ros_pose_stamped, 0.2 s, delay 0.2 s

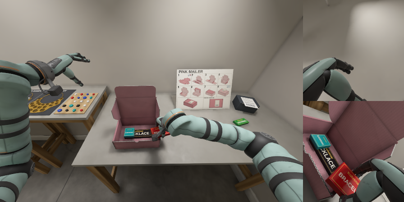R 473 -54 111, 0 -3 -100, 96 28 0, 50, tips 12 10 104, 18 74 107, 4 72 105. L 561 259 383, 68 -18 -71, -68 18 -71, 81, tips 13 10 103, 18 -89 104, 3 -89 105. Base. Camera 172 -1 544, 78 -2 -62, -2 -100 0
right_pose: {position: {x: 0.4731, y: -0.0542, z: 0.1106}, orientation: {x: 0.601, y: 0.799, z: -0.010, w: 0.011}}
right_gripper: {position: 0.0502}
right_thumb: {thumb_x: 0.0122, thumb_y: 0.0103, thumb_z: 0.1044}
right_index: {index_x: 0.0177, index_y: 0.0738, index_z: 0.1074}
right_middle: {middle_x: 0.0039, middle_y: 0.0725, middle_z: 0.1053}
left_pose: {position: {x: 0.5611, y: 0.2591, z: 0.3829}, orientation: {x: -0.564, y: 0.732, z: -0.303, w: 0.233}}
left_gripper: {position: 0.0806}
left_thumb: {thumb_x: 0.0134, thumb_y: 0.0103, thumb_z: 0.1033}
left_index: {index_x: 0.0179, index_y: -0.0890, index_z: 0.1043}
left_middle: {middle_x: 0.0033, middle_y: -0.0891, middle_z: 0.1054}
base: {forward: 0.0000, left: 0.0000, turn_left: 0.000}

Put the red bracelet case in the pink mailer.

right_pose: {position: {x: 0.5164, y: 0.0234, z: 0.0761}, orientation: {x: 0.688, y: 0.726, z: -0.003, w: 0.001}}
right_gripper: {position: 0.0352}
right_thumb: {thumb_x: 0.0115, thumb_y: 0.0274, thumb_z: 0.1016}
right_index: {index_x: 0.0174, index_y: 0.0705, index_z: 0.1078}
right_middle: {middle_x: 0.0040, middle_y: 0.0584, middle_z: 0.1024}
left_pose: {position: {x: 0.5615, y: 0.2606, z: 0.3824}, orientation: {x: -0.563, y: 0.732, z: -0.303, w: 0.233}}
left_thumb: {thumb_x: 0.0132, thumb_y: 0.0097, thumb_z: 0.1036}
left_index: {index_x: 0.0184, index_y: -0.0904, index_z: 0.1039}
left_middle: {middle_x: 0.0033, middle_y: -0.0890, middle_z: 0.1054}
base: {forward: -0.0001, left: 0.0001, turn_left: 0.000}
